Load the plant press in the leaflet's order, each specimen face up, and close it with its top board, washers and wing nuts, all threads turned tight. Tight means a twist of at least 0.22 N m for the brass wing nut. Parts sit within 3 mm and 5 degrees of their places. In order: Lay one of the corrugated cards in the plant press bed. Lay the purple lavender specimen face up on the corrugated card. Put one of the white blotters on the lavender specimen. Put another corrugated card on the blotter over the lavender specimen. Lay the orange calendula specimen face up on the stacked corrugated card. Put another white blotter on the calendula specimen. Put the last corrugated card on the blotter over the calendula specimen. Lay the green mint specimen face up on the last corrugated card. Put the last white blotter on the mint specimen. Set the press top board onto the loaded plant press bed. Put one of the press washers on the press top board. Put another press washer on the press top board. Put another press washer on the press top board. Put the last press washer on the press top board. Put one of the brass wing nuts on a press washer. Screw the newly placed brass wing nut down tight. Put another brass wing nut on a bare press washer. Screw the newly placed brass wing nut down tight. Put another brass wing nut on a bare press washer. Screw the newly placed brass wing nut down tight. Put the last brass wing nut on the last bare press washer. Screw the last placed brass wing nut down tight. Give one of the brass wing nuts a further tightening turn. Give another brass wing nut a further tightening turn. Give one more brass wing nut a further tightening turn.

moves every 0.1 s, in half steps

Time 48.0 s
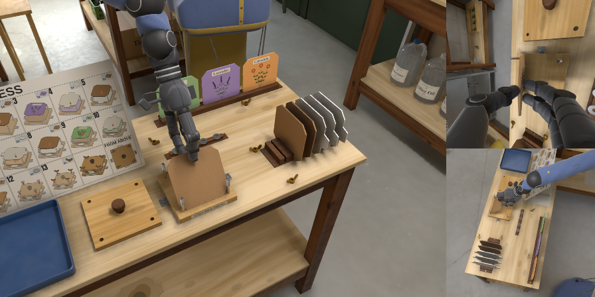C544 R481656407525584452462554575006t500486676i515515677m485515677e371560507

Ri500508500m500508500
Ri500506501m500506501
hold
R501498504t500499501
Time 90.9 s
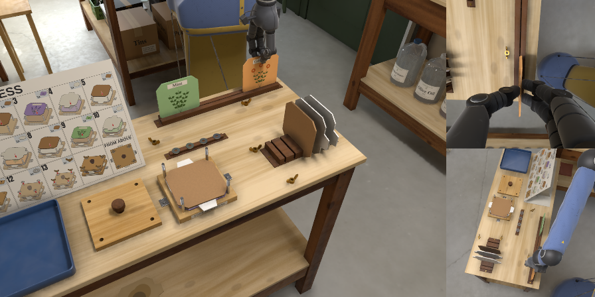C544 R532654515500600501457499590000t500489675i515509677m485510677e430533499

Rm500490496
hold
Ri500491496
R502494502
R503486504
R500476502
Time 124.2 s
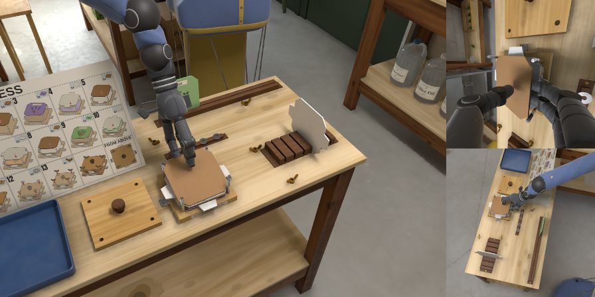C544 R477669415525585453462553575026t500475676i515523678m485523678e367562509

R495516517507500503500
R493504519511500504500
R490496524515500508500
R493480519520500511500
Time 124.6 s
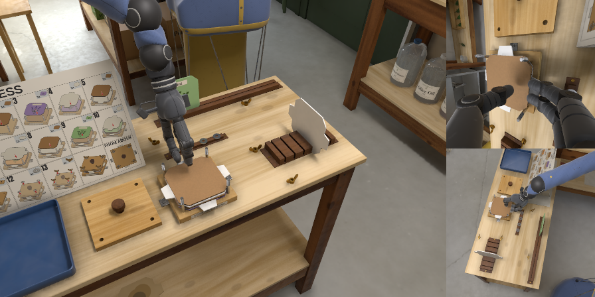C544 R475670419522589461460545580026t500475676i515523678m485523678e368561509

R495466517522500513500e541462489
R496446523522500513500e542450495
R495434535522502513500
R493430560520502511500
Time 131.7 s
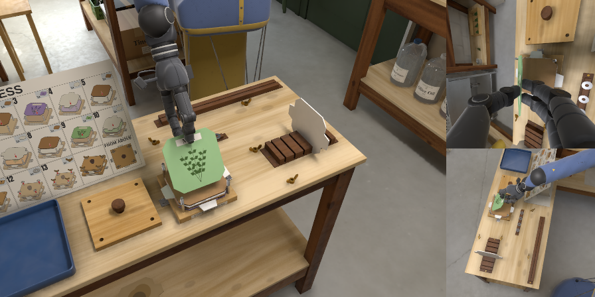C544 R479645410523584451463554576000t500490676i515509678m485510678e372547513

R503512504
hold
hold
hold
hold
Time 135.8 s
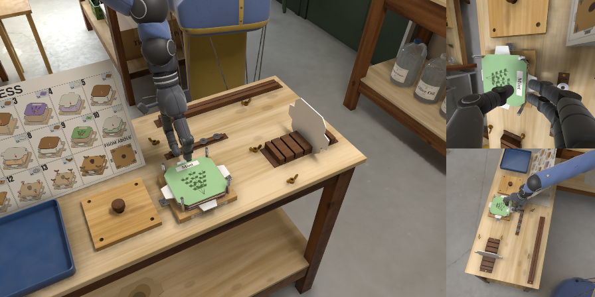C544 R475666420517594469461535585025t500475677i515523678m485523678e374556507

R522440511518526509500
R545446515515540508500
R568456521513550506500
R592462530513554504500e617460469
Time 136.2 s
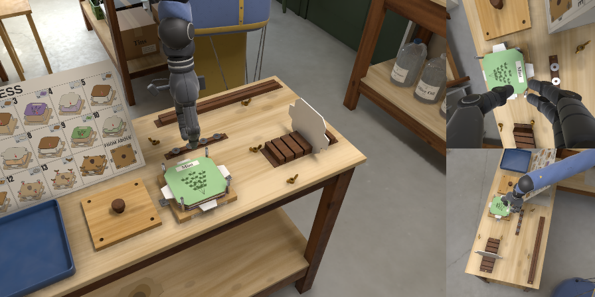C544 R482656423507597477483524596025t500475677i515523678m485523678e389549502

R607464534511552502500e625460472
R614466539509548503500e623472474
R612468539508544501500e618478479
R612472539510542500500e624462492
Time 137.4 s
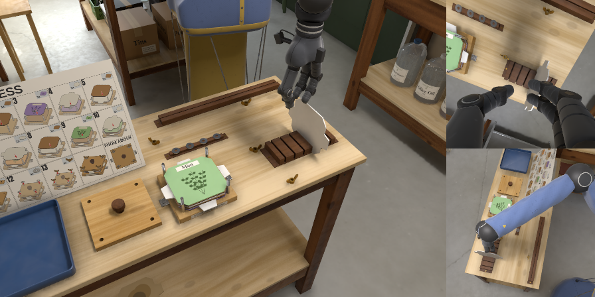C544 R551642444498600497572503569025t500475677i515523678m485523678e457532499

R563496524507550491500e536512498
R539498514505540493500e520508499
R522498509503526495500
R511498506501512496500
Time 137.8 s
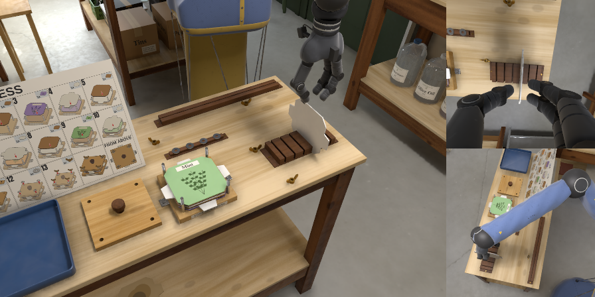C544 R560642448502600501589498545025t500475677i515523678m485523678e462533499

hold
hold
R500498502500500500500
hold
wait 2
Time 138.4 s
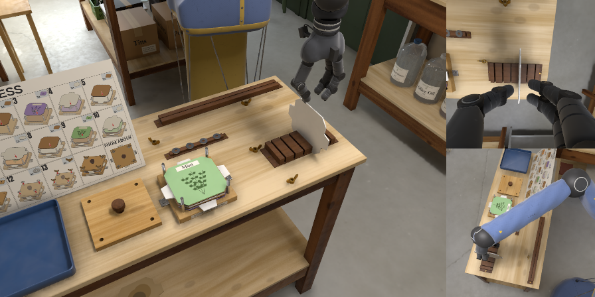C544 R561642448503600501590496544025t500475677i515523678m485523678e461534499

R500504502t500504500i500495500m500496500
R501512504t500505500i500494500m500495500
R501524504t500505500i500494500m500495500
R500530502t500501500i500499500m500499500
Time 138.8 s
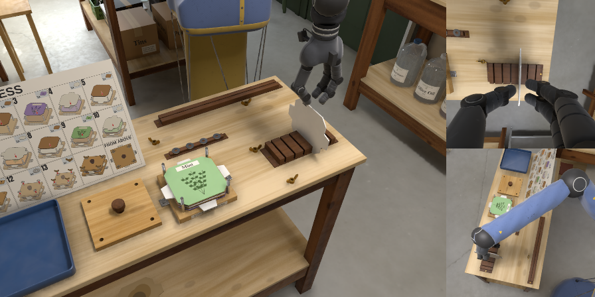C544 R561646448503600501590496544015t500480677i515518678m485519678e461535498

R500530502t500505499i500496499m500496499
R501526504t500502500i500498500m500498500
R501524504t500505499i500496499m500496499
R501522504t500499500i500499500m500501500
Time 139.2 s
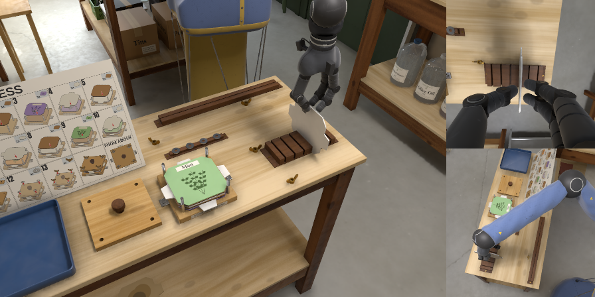C544 R560651448503600501590496544010t500483676i515515678m485516678e461539496

R500516502t500499500i500501500m500500501
R502510502m500500501
hold
hold
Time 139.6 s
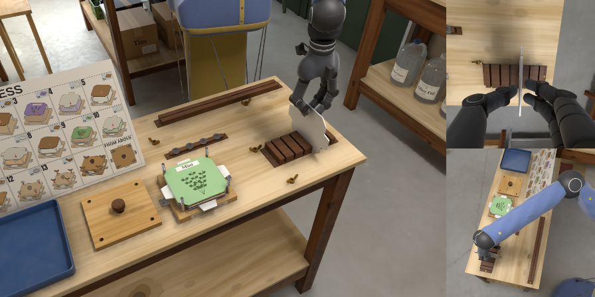C544 R561654448503600501590496544011t500482676i515516678m485516678e461541495

hold
Rt500504501i500495500m500494500
hold
Rt500505500i500495500m500494500
Rt500506500i500495500m500495500
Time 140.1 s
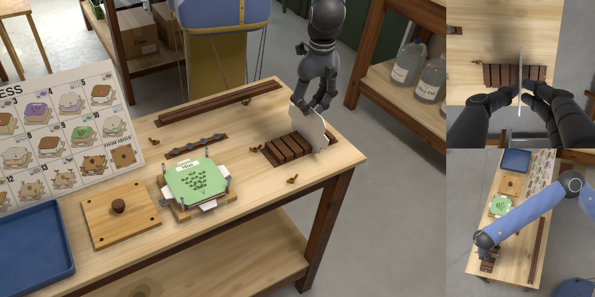C544 R560654448503600501590496544002t500486677i515512678m485511679e461541495

Rt500503500i500495500m500499500
Rt500505497i500497498m500495497
Rt500510494i500493496m500490495
Rt500514492i500491495m500487494
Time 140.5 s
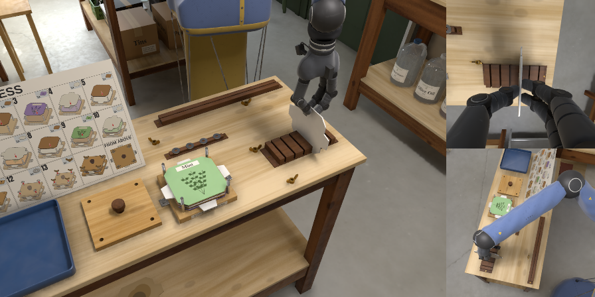C544 R560654448503600501590496544000t500488676i515509677m485509678e461541495

R503490504t500514494m500488495
R501478504
R496464501e497484509
R487454494502500498500e487478510
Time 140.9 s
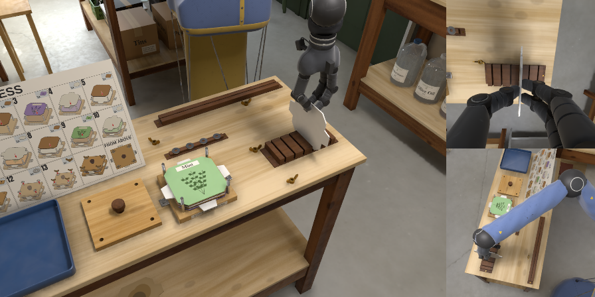C544 R560649448504600501590496544000t500489676i515509677m485509678e460539496

R467450483503500493500
R442460469504500489500
R418470456508500487500
R404480446509500482500
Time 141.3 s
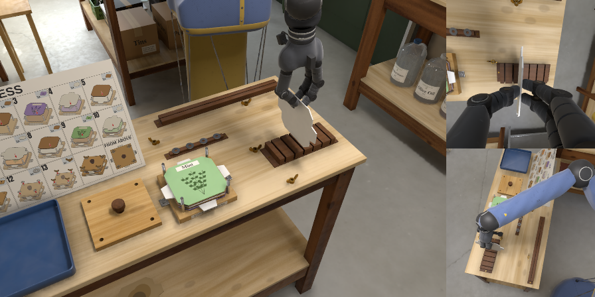C544 R546642440512599505589487544000t500489676i515509677m485509678e446536496

R397484441511500480500e391524489
R395486442511500480500e400524494
R398486443509500482500e410526496
R398486443509500482500e415530497
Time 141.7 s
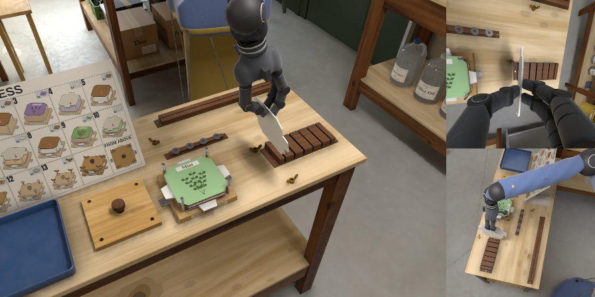C544 R525639428526596512586471542000t500489676i515509677m485509678e424541495

R397486441511500480500e425530500
R395488442511500480500e435530500
R394488442509500480500e447528498
R395486442509500482500e461526498
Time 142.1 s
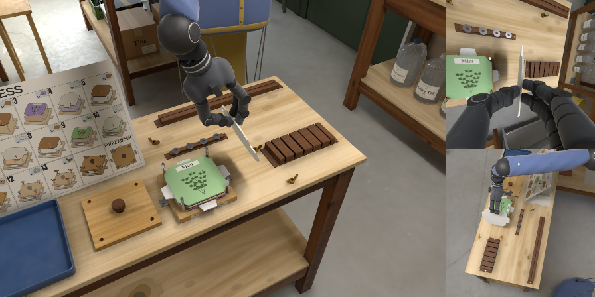C544 R502637416539590519581456540000t500489676i515509677m485509678e409546496

R397486441509500482500e477524496
R400488443509500482500e493522493
R407496448509500482500e502524489
R422508458508500485500
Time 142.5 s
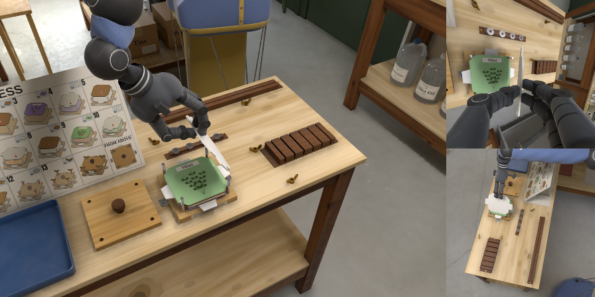C544 R482636404551582525574443536000t500489676i515510677m485509678e404549496

R447526472505500491500
R471542486503500495500
R491544497
R498536502
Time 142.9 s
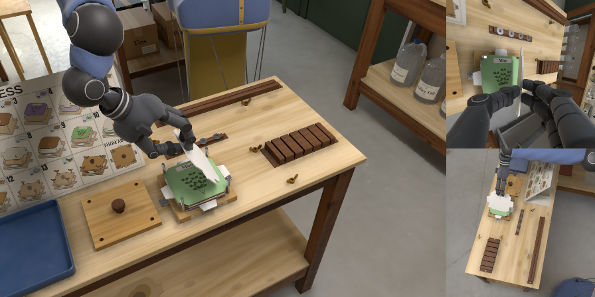C544 R476644401554580527572440535000t500489676i515510677m485509678e404555494

R501520504
hold
hold
hold
hold
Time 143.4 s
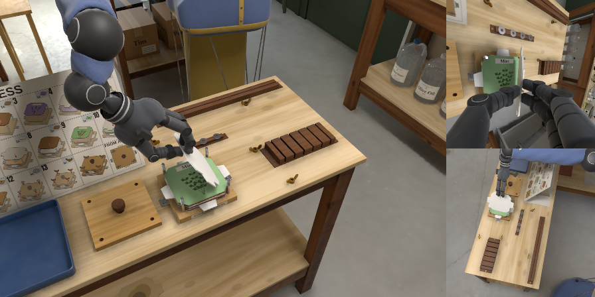C544 R476646401554580527572440535000t500489676i515510677m485509678e403557493

hold
R507502505500500498500
R509508507499498496500
R514514510499496496500
R516516512499494496500
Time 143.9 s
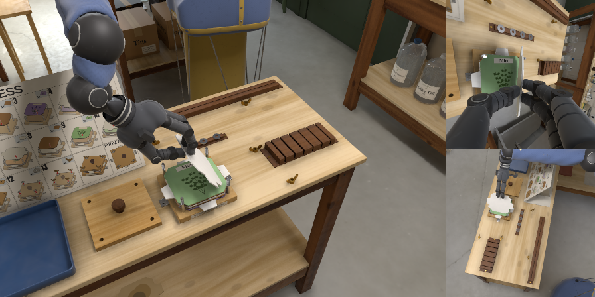C544 R478648402555579527570439536000t500489676i515510677m485509678e402559493

R516510510
R511502508
hold
hold
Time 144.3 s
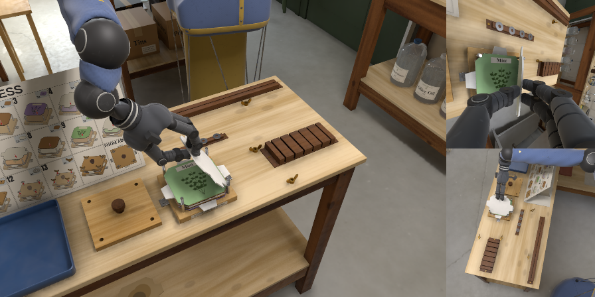C544 R480650403555578528569438538000t500489676i515510677m485509678e402560493

R500498502
hold
Rt500510495i500493497m500491496
Rt500503499i500498499m500497499
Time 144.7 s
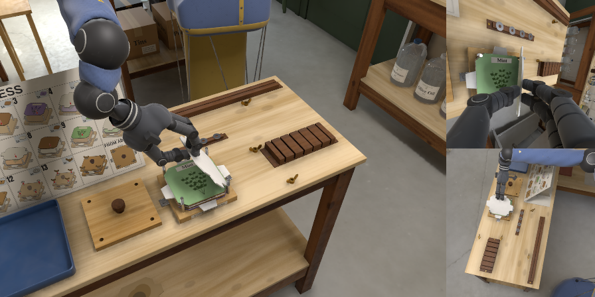C544 R480650403555578528569438538000t500489676i515510677m485509678e402560493

Rt500499500i500501500m500501500
Rt500498500i500502500m500502500
Rt500497500i500503500m500503500
Rt500496500i500504500m500504500
Rt500488500i500512500m500513500
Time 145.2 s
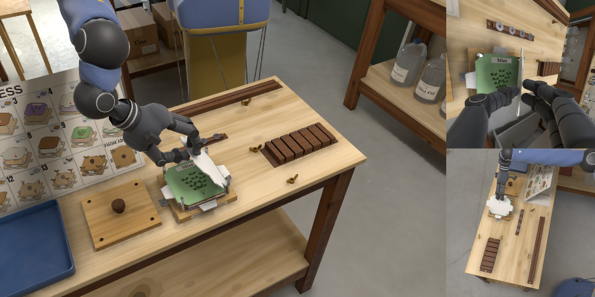C544 R480650403555578528569438538005t500485677i515513678m485512678e402560493

Rt500481500i500519500m500520500
hold
hold
hold
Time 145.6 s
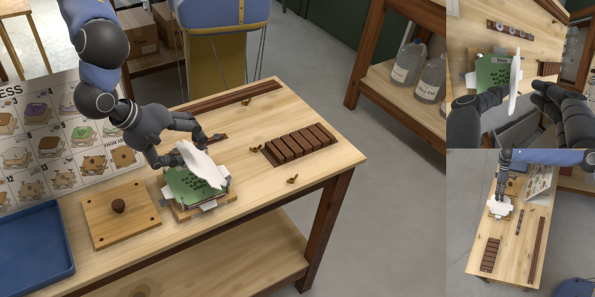C544 R480650403555578528569438538042t500467677i515531678m485531678e402560493

hold
R501500504
R496508501
R489518498
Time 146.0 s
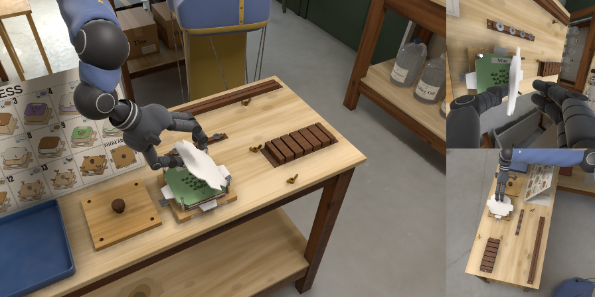C544 R479651403555578528569438538044t500466677i515532678m485532678e402561492

R483532493
R480546491
R483552493
R485548494500500500500
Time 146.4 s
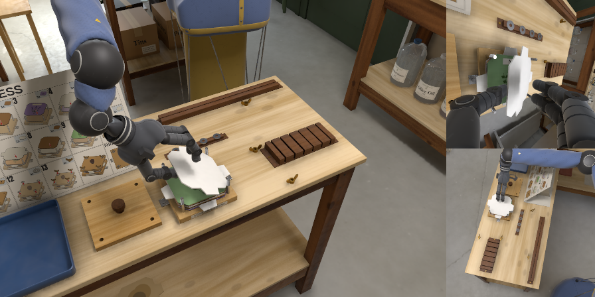C544 R475660400556578528569438538044t500466677i515532678m485532678e402566491

R488540498
R489528496499500504500
R485516494495500507500
R483506493494500511500
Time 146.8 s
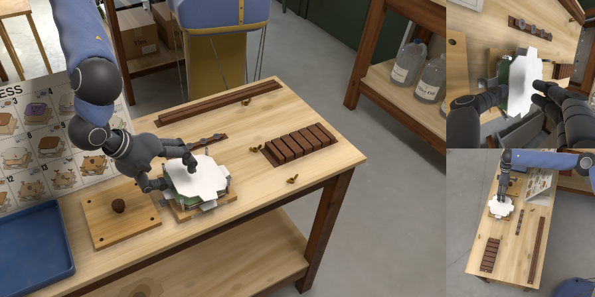C544 R472667399554580528570439538044t500466677i515532678m485532678e404569490

R481494493490500516500
R483482493489500522500
R483466495488500524500e531470501
R481458495486500527500e532476499
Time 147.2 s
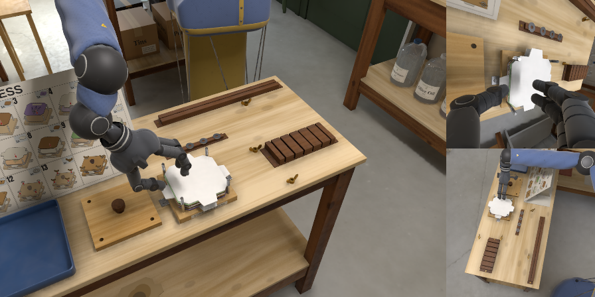C544 R468664397543588522577452542044t500466677i515532678m485532678e406563491

R464464490486502527500e530480497
R445480483486502529500
R423502476485502531500
R410516470483504535500
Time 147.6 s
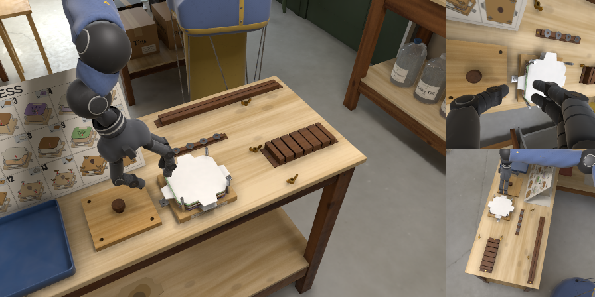C544 R456661392525596512585472544044t500466677i515532678m485532678e408557492

R406524470483504535500e509514492
R415524473483504533500
R436518480486502527500
R460510488491502518500
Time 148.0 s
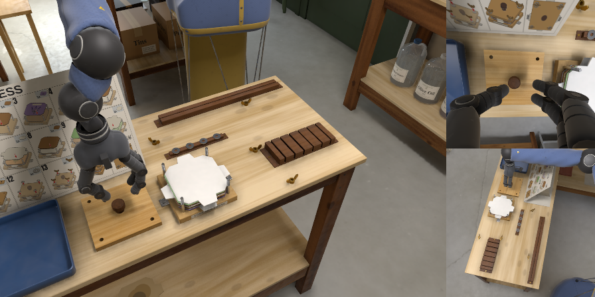C544 R438666386504600502590495544044t500466677i515532678m485532678e407558492

R483502497
R494498501499500504500
hold
hold
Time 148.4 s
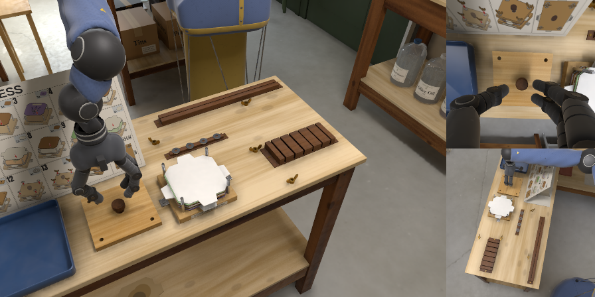C544 R436667385500600500590500544044t500466677i515532678m485532678e407558492

hold
R503506504
R502514502
R502528502
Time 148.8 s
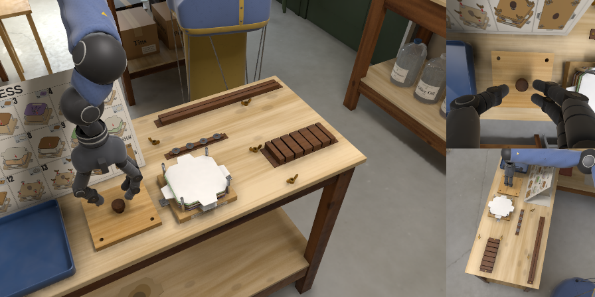C544 R436669385500600500590500544044t500466677i515532678m485532678e407559492

R502534502
R502534502e500548486
R502528502498500500500
R500522502
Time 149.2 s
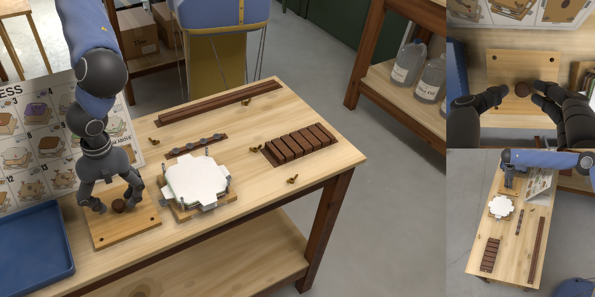C544 R436676385500600500590500544044t500466677i515532678m485532678e406565490

R501510504
R503504504
hold
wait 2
R501496504t500505500i500496500m500495500
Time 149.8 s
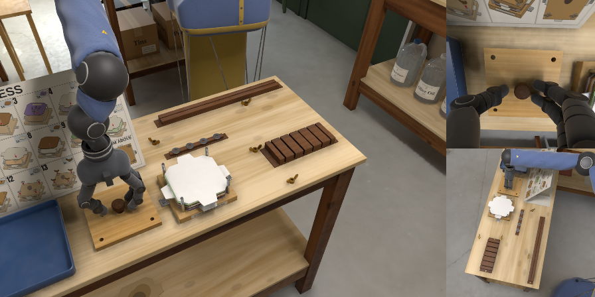C544 R436678385500600500590500544044t500466677i515532678m485532678e405566490

hold
Rt500505500i500496500m500495500
Rt500505500i500496500m500495500
Rt500505500i500496500m500495500
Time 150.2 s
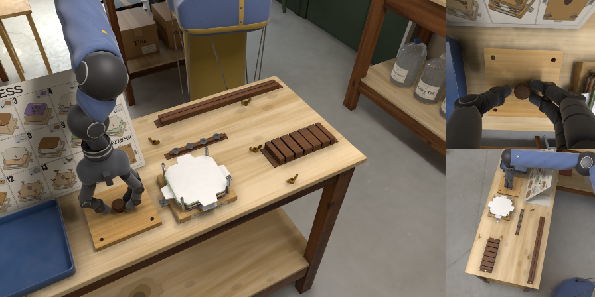C544 R436678385500600500590500544032t500472676i515528678m485527678e405566490

Rt500505500i500496500m500495500
Rt500505500i500496500m500495500
Rt500505500i500496500m500495500
Rt500499500i500496501m500500499
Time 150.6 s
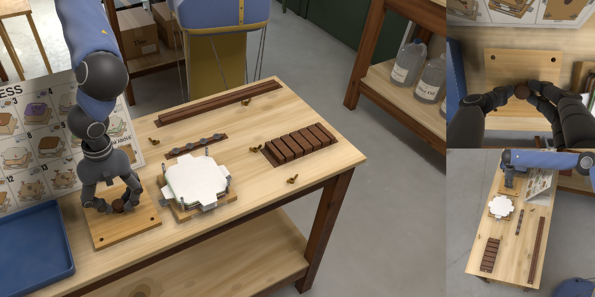C544 R436678385500600500590500544023t500477677i515523678m485522679e405566490

Rt500505498i500497499m500496498
Rt500514495i500491497m500489496
Rt500518493i500489495m500486496
Ri500489496
Ri500488496m500487496
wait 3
R501494504
R501486504
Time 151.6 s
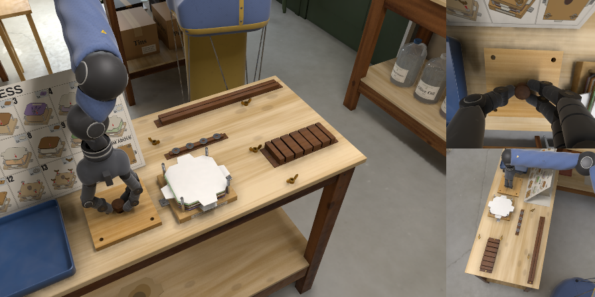C544 R436678385500600500590500544020t500479676i515522678m485521678e405566490

R503474504
R507456505t500517493i500487495m500486495
R511438506t500520492i500485495m500484495
R520426511t500522491i500484494m500482494
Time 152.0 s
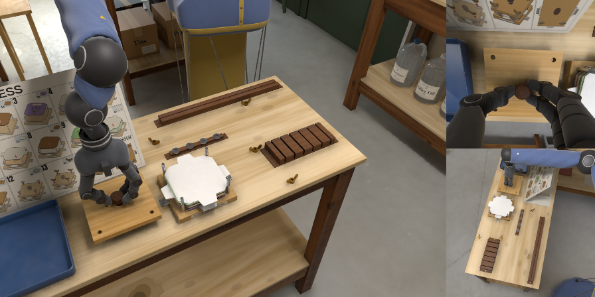C544 R437669385500600499590500544019t500479676i515522677m485521678e405562491

R535420517t500523490i500483494m500481493
R550424524
R565428528
R572438533e537468502
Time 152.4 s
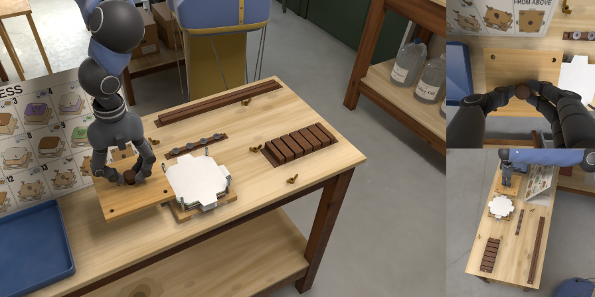C544 R448655390500600499590500544019t500480676i515522677m485521678e408553493

R579444536
R583454537
R587464539
R589480540
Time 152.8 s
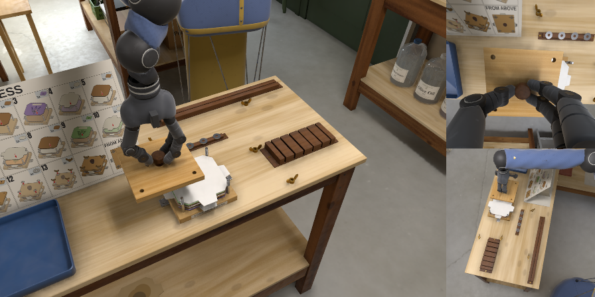C544 R465647397500600499590501544019t500480676i515522677m485521678e413547495

R589494540
R576512534e533506491
R563530528
R544538521
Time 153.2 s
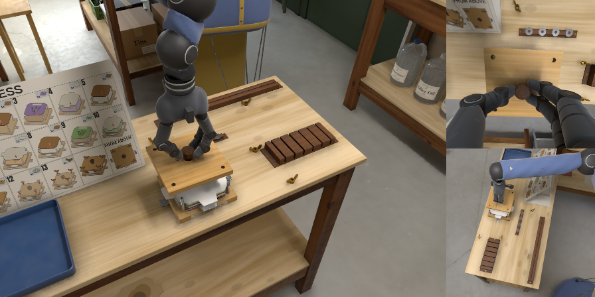C544 R480651403499600500590501544019t500480676i515522677m485521678e418547494

R525542514
R511532508
R505518503
R502506502
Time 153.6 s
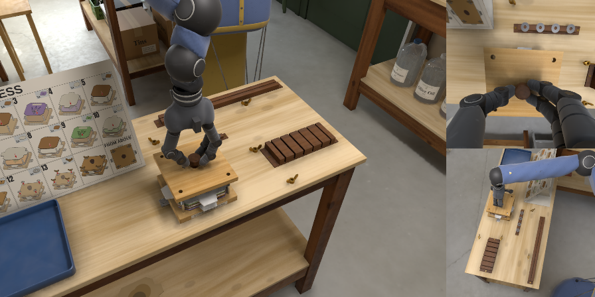C544 R482658404500600500590500544019t500480676i515522677m485521678e418551492

hold
hold
hold
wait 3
R501498504500500498500
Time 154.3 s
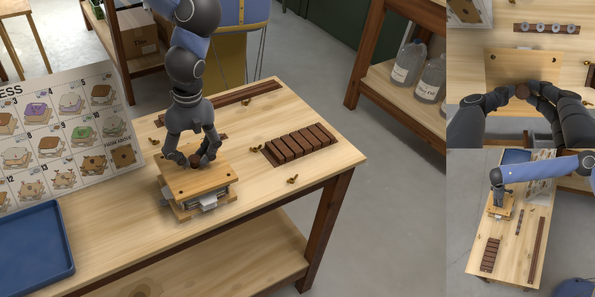C544 R482658404500600500590500544019t500480676i515522677m485521678e418551492

R501500504499498496500
R498504502499498496500
R498506502
R500506502500500498500
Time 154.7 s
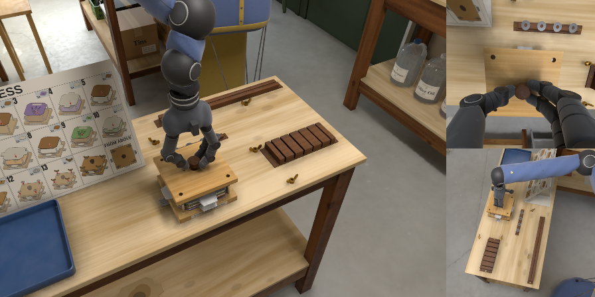C544 R482660404502600500590498544019t500480676i515522677m485521678e415553492

R503506504
R503504504
R503506504
R502506502
